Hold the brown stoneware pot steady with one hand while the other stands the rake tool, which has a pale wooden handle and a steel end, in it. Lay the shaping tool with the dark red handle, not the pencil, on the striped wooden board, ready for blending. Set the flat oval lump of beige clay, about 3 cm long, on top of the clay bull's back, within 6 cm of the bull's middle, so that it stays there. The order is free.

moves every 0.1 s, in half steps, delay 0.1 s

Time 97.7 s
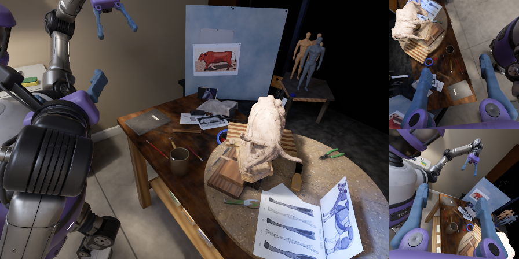C537 R442550343466510594588469535100e427611261 L436553446539579453415511448100e360560500

hold
Re493490488
Re480474468
Re474462458
Re470456461
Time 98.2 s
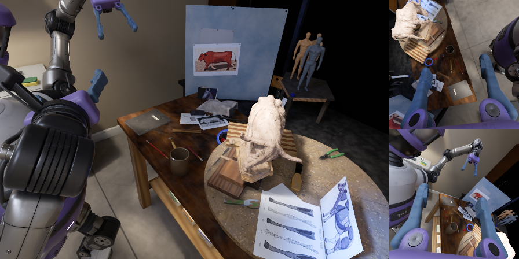C537 R442550343466510594588469535100e425608257 L436553446539580453415511448100e360560500

Re468456462
Re470454470
Re472456475
Re469456476
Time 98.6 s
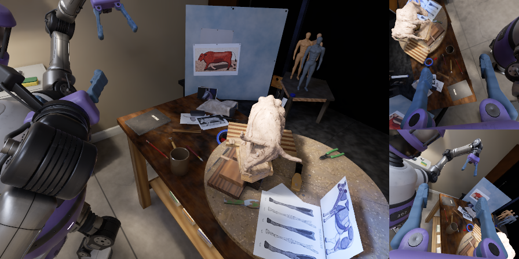C537 R442550343466510594588469535100e419598249 L436553446539579453415511448100e360560500

Re469456478
Re470454483
Re472452489
R503506504500502500500e476464490 L502508501500500500460
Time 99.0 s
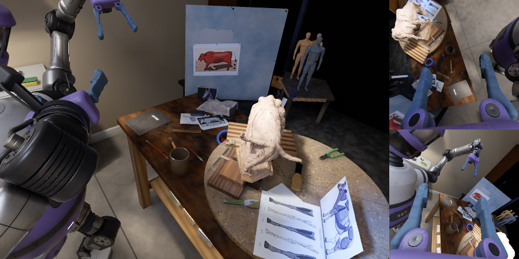C537 R442550343466509594588469535100e412588245 L436553446539580453415511448100e360560500

R507522512499508502500e483490489 L508524502498502499460
R513542524498514504500e490510488 L517546506496502500460
R521564539499520506500e493520488 L526570511496502500460
R525578548498524508500e493520488 L532588511494504499464
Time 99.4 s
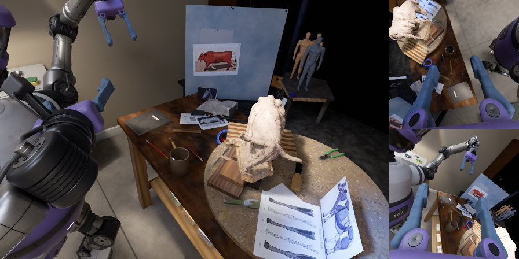C537 R444556347473509596591471528100e408585243 L439560447538579451415510449060e361564502

R527584549498526508500 L534594512494504499500
R526586551496528507500 L534596512494504499500
R527588549496528507500 L532596511494504499500e512564521
R527588549498528508500 L532596511494504499500e493542510
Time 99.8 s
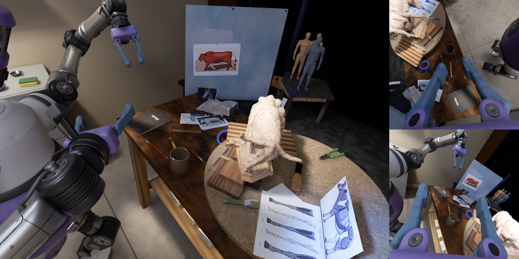C537 R450575359493510599597477509100e408590241 L446582450537575446413508452032e366581511

R525586548498528508500 L532594511494504499500e485526504
R525586548498526508500 L534596512493504501500e486516502
R527586549498526508500 L533598514493504501500
R527586549496528507500 L533596514494504499500
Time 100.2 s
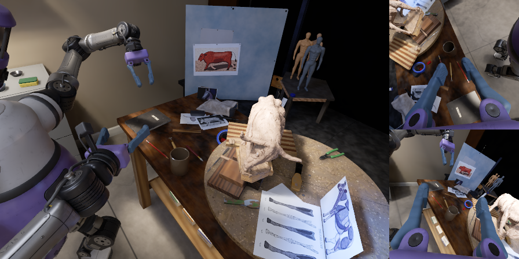C537 R456595370513511599598483489100e411593243 L454603452535572440411505454032e364588513

R527586549496528509500 L533596514496504500500
R527586549497528510500 L534596512496504500500
R527586549498528508500 L534596512494504499500
R528586547498528508500e549510564 L534596512494504499500
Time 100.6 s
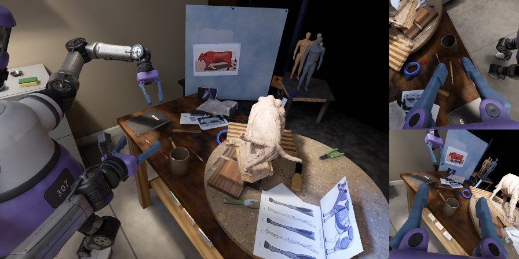C537 R462615381532514594595489469100e420592252 L462625455533569435409503458032e366591513

R528586547496530507500e550522571 L533596514494502499500
R527588549496530507500e549530578 L534596512494502499500
R525588548498528508500 L532594511494504499500
R526586546498528508500 L532594511494504499500
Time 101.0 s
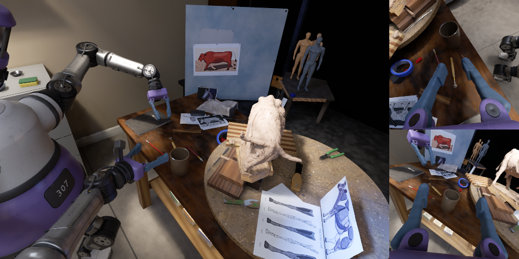C537 R467632390549517586587493452100e431597267 L468644457532565431408502460032e374595515

R526586546498528508500 L532592511494504499500
R526584546498526508500 L528580511496502500500
R524584545498526508500 L521560508496502498500
R521574539498524508500 L513536504
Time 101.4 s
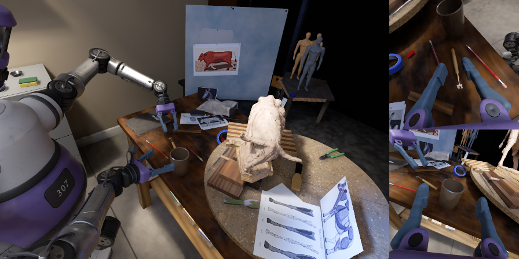C537 R474653402566522572574498433100e438610286 L476665460529561427407500463032e385602515

R514554529497518505500 L505516503500500500500
R509532518498512504500
R504514506
hold
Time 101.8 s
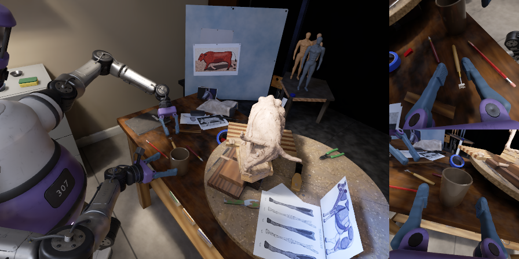C537 R476664408573526563566500425100e439620298 L477669461529561426407500463032e388604515

hold
hold
R511504510 L502516492
R522508518 L502534483
R528512525 L503542481500498500500
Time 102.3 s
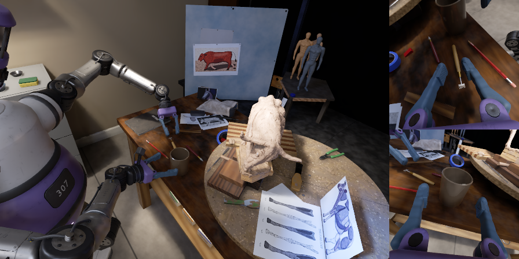C537 R478664409573526563566500424100e439620300 L477670460529561426407500463032e389605515

R531512527 L503542484
R531512527 L504538488
R532512525 L504532493500500500475
R527510522 L503518495
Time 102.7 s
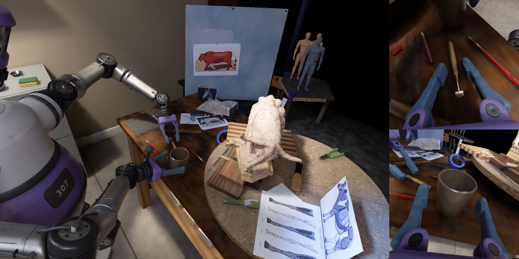C537 R485667414573526563566500425100e438622306 L478679456530561426407500463032e392608514

R521508517
R513506511
hold
L500504500
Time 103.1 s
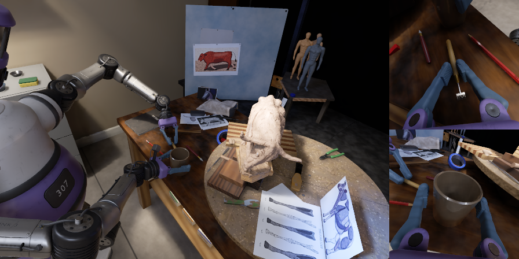C537 R489669418573526563566500425100e438624310 L478681456530561426407500463010e393609514

R500500500500500500472 L500504500500500500496
hold
hold
hold
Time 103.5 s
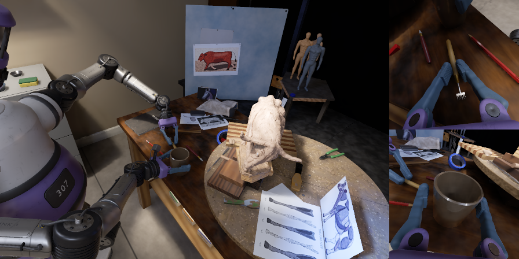C537 R489669418573526563566500425094e438624310 L478681456530560426407500463009e393609514

hold
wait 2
R500500500500500500490
hold
hold
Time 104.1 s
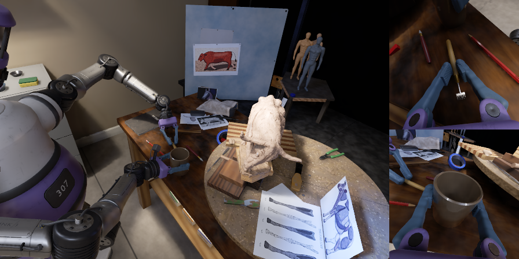C537 R489669418573526563566500425079e438624310 L478681456530560426407500463009e393609514

hold
hold
L502492496507498504500
L504478493513496506500
L505456489519496512500
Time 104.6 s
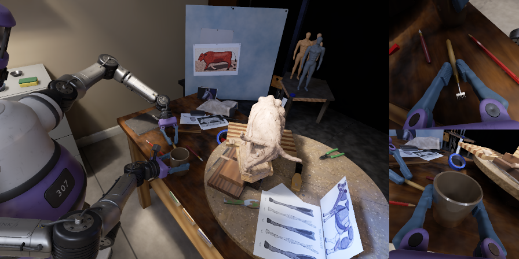C537 R489669418573526563566500425079e438624310 L478680455529562428407500462009e393609514

L504442487524496514500
L506436487528494516500
L507434490530492517500
L507434490530492517500
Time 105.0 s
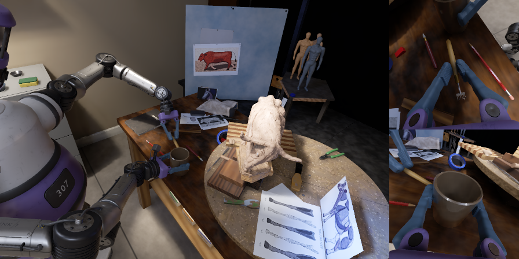C537 R489669418573526563566500425079e438624310 L479670453526574438409498459009e393607514

L508436488530494517500
L508436484530494517500
L506436478530492517500
L505440471530492517500e580500468
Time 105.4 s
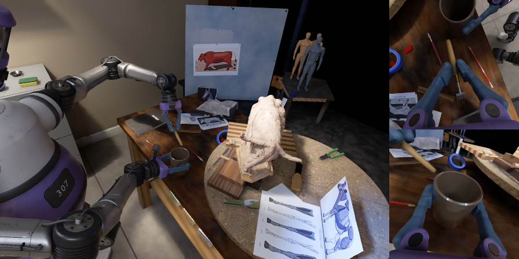C537 R489669418573526563566500425079e438624310 L481654450517591461412497453009e402610511

Re501492503 L506444465530494517500e588496461
L505450458530494517500
L504458451530492517500
L503468444530494517500e589482432
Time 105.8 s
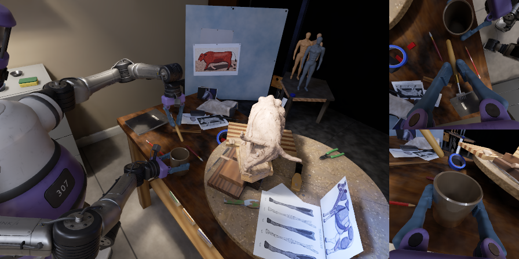C537 R489669418573526563566500425079e438623311 L482641442507598484415497448009e421610502

Re500500500 L502480441530494517500e579466430
Re500500500 L502496441528494516500e566456430
L501508445524494514500e555460433
L501512458519496512500e536464449
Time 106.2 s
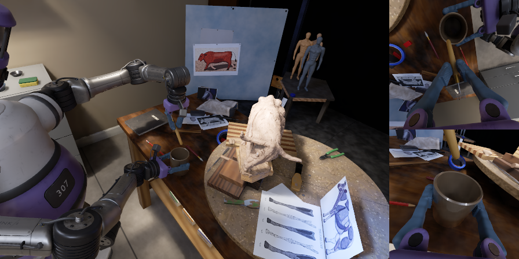C537 R489669419573526563566500425079e438623311 L483636431496600504418499443009e439603487

L501512471513496506500e521470466
L500508487505498503500
hold
hold
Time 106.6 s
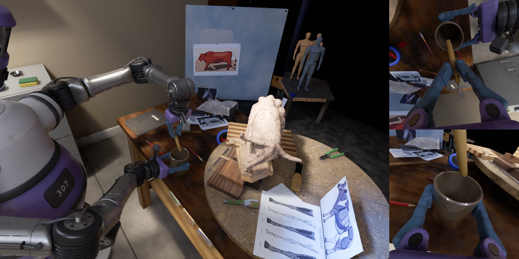C537 R489669418573526564566500425079e438623311 L483638422488598517420501440009e445597478

hold
L504516496504500502500e504492491
L506534492508500506500e514490476
L509548487513500509500e519488465
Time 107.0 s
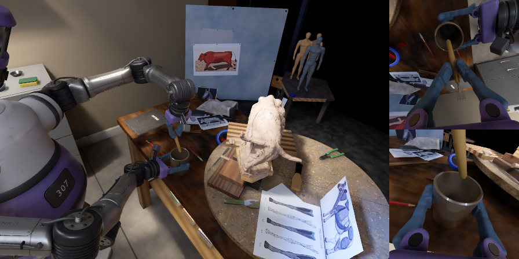C537 R489669418573526563566500425079e438623310 L483640422487598518420500441009e445596477

L512556486513500509500e520480459
L511556487513500509500e522490455
L510552489512500508500e519504461
L506546492506500505500
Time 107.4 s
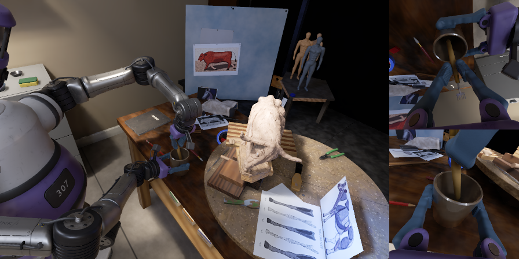C537 R489669418573526563566500425079e438623311 L485652419480594528420500440009e450594468

L504538496503500504500
L501532498
L501528498500500500513
L501516498
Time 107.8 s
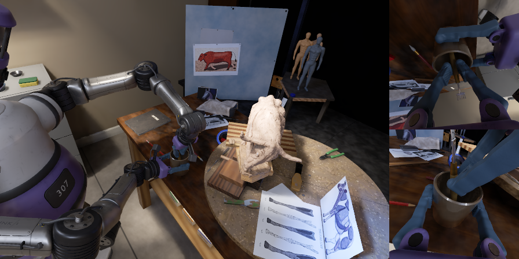C537 R489669418573526563566500425079e438623311 L486661418476592531420500440009e452597464

hold
hold
hold
hold
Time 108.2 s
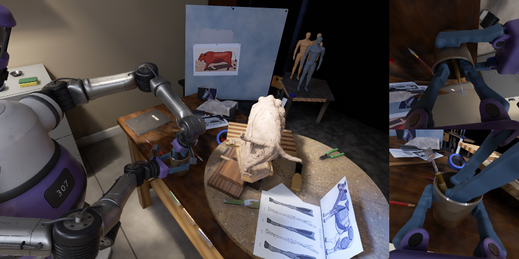C537 R489669418573526563566500425079e438623311 L487663418477592531420500440023e452598464

R500500500500500500521 L501478498499500497500
L504454497496500496509
L508434493486500488500
R498500499 L513424491478500482500
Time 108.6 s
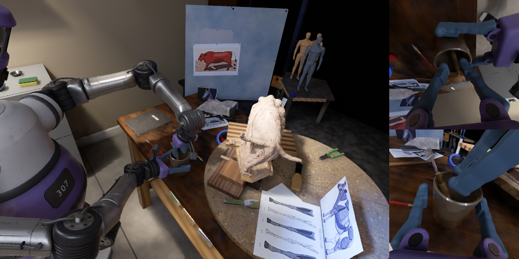C537 R489669418573526563566500425100e438623310 L487656417479594528420500440023e452596465

R484494488 L516432499472500480500
R470488474 L517450506470500479500
R459484462 L516472512470500479500
R449480455499500502500 L515488519472498480500
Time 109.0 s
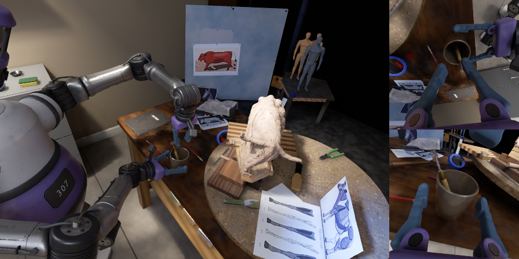C537 R484667414573526563566500425100e438622307 L491643417495600507420501440032e446591475

R443470452494500508500 L515506528472498480500
R443460452488500512500 L515520534471500477500
R443450452482500518500 L513532542471500477500
R445446453480500522500 L514540545470500479500
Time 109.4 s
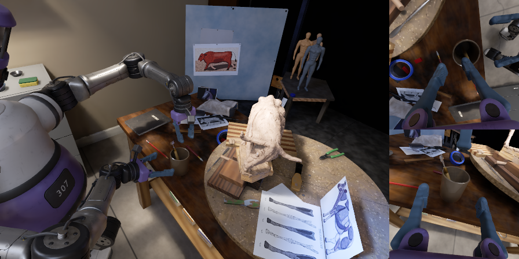C537 R472660403571535562566500425100e439613296 L494645424512598485420501440032e436596489

R456456463484500519500 L515548547470500479500
R470470474488500514500 L512550548469498478500
R486484488494500508500 L511550546469498476500
L512546544471500477500
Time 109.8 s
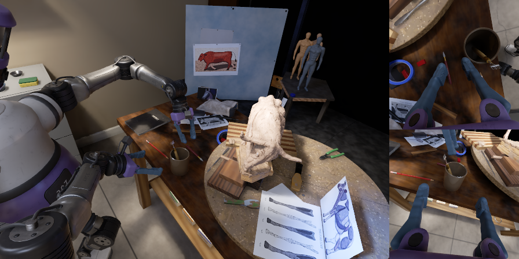C537 R464651396566549557566500425100e438595291 L497654433526590466421500439032e420605503

L512540539470500479500
L510534534470500479500
L508528529471500477500
L510524525475498479500
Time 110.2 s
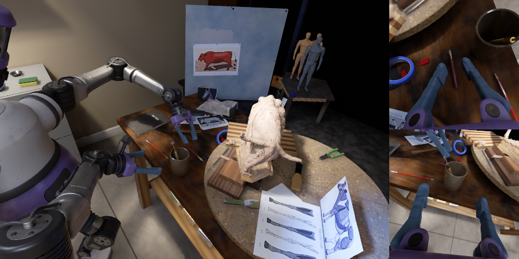C537 R463651396565550557566500425100e438594291 L499664443542572445421500439032e407609509

L508520520479498483500
L505518513486500488500
L503510508494500495500
hold
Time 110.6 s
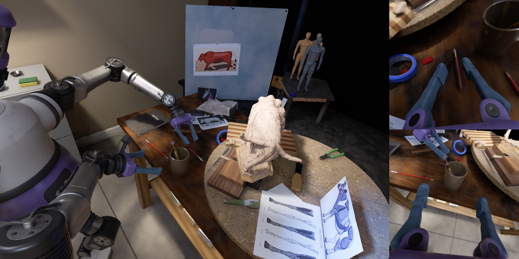C537 R463651396565550557566500425100e438594291 L500668446550559437421500438032e403611511

hold
hold
hold
L501516494
L504532491500502500500
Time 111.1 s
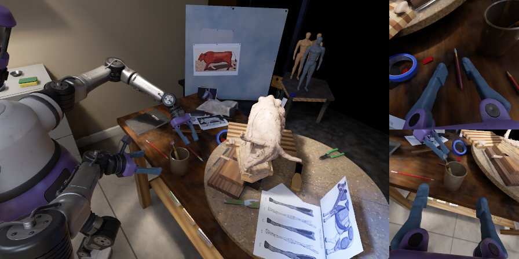C537 R463651396565550557566500425100e438594291 L501669447550559437422500438032e403611511

L507540490
L505540489500502500500
L504538488500504500500
L504532491
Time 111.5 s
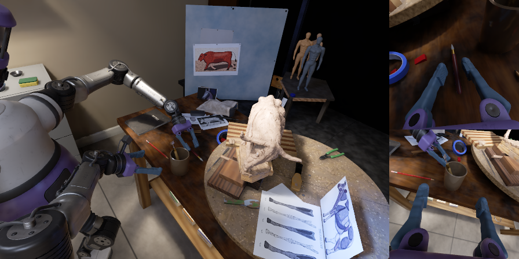C537 R463651396565550557566500425100e438594291 L502678444549559436420500440032e406614509

L504520496e512504495
Le505496498
L501506498500500500490
L501506498500500500490
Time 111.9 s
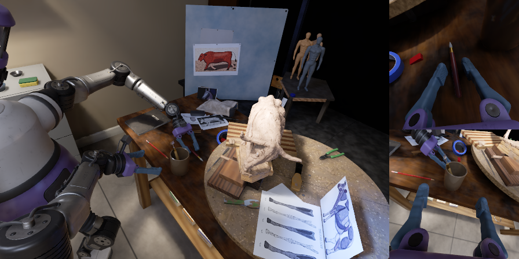C537 R463651396566550557566500425100e438594291 L502680443549559435420500440032e409615508

L501506498500500500490
hold
L503504499502500501484
hold
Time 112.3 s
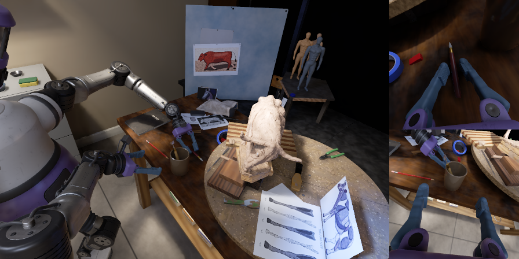C537 R463651396565550557566500425100e438594291 L502681443549558435420500440018e409615508

L503504499500500500500
L500504500
hold
hold
L506484505500498500500
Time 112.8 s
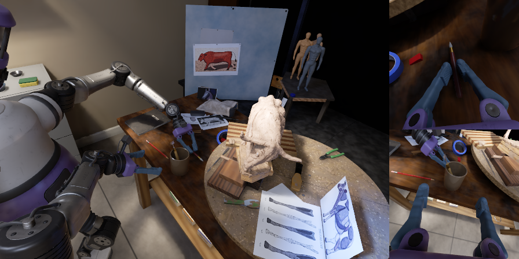C537 R463651396565550557566500425100e438594291 L503681443548559435420500440011e409615508

L516464512500496500500
L527436518500494500500
L534418521500492500500
L540410524500490500500
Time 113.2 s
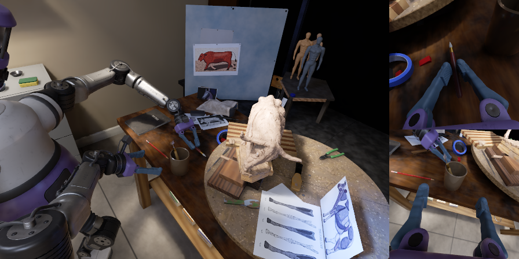C537 R463651396565550557566500425100e438594291 L506673446550559436422500438011e408613509

L547408523500488500500
L556410517500486500500
L566420510500484500500
L580436500500482500500e553482475
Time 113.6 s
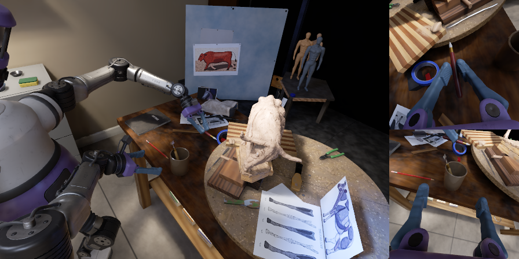C537 R463651396565550557566500424100e438594291 L516653450555559441427500431011e411609508

L592454490501480498500e567482464
L599478480501480498500e574488454
L601498472500482500500e578496440
L597512470500482500500e577500433
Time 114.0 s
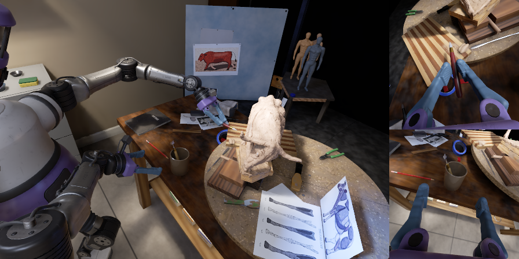C537 R463651396565550557566500424100e438594291 L533642449562559448436500423011e425606500

L590522471501484498500e571504432
L569524478501488498500
L545522486501492498500
L523514494
